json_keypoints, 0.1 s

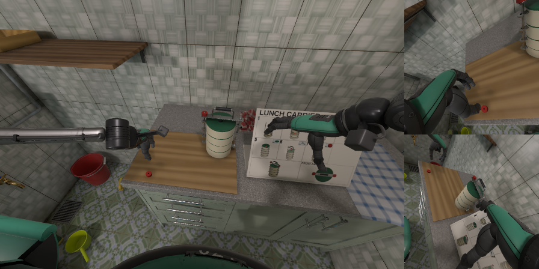R 376 -198 1182, 0 0 -100, 73 68 0, 96, tips 15 -33 109, 21 126 110, 3 127 111, -13 127 108, -30 122 87. L 400 261 1064, 0 -2 -100, -95 -32 1, 44, tips 14 -18 125, 24 -76 126, 6 -76 125, -10 -40 66, -21 -39 60. Base. Head 8 45. Camera 81 12 1506, 70 10 -71, 14 -99 0
{"right": {"points": [375.7, -197.5, 1302.3, 333.5, -237.3, 1182.3, 418.5, -158.3, 1182.3], "thumb": [15.0, -33.2, 109.2], "index": [20.8, 126.0, 110.4], "middle": [3.5, 126.7, 111.4], "ring": [-12.7, 127.3, 107.7], "little": [-29.8, 122.3, 86.8]}, "left": {"points": [400.6, 263.0, 1183.5, 370.3, 250.6, 1063.8, 430.7, 270.8, 1063.3], "thumb": [14.5, -17.5, 124.6], "index": [24.2, -76.3, 125.8], "middle": [6.4, -76.1, 125.3], "ring": [-9.8, -40.4, 66.0], "little": [-21.4, -38.8, 59.6]}, "base": [0.0, 0.0, 0.000], "head": [0.142, 0.784]}

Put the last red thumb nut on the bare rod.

{"right": {"points": [376.0, -197.7, 1302.1, 333.8, -237.5, 1182.2, 418.7, -158.5, 1182.1], "thumb": [15.4, -32.7, 110.1], "index": [20.8, 126.6, 109.7], "middle": [3.5, 126.8, 111.4], "little": [-30.0, 122.5, 86.6]}, "left": {"points": [386.3, 279.5, 1150.5, 356.7, 265.6, 1030.7, 416.1, 288.7, 1030.3], "thumb": [14.7, -17.8, 124.6], "index": [24.2, -75.7, 125.8], "middle": [6.4, -75.9, 125.3], "ring": [-9.9, -40.6, 65.5], "little": [-20.7, -38.9, 59.0]}}
